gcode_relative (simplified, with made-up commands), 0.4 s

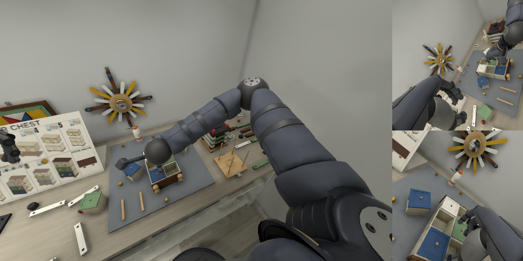R 482 -35 112, 2 -2 -100, 100 -4 2, 47, tips 15 5 124, 15 89 126, 6 44 74, -10 40 66, -22 39 59. L 420 250 365, 0 0 -100, -82 58 0, 23, tips 15 -27 124, 24 -66 126, 7 -66 125, -10 -40 66, -21 -40 59. Base. Head -26 42. Camera 125 -35 582, 68 -32 -66, -43 -90 0

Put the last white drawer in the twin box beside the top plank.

T1 G91 G1 X62.8 Y-74.5 Z8.4 A0.4 B-0.1 C-18.3 S47.9
T2 G91 G1 X0.0 Y0.0 Z0.0 A0.0 B0.0 C0.0 S23.1
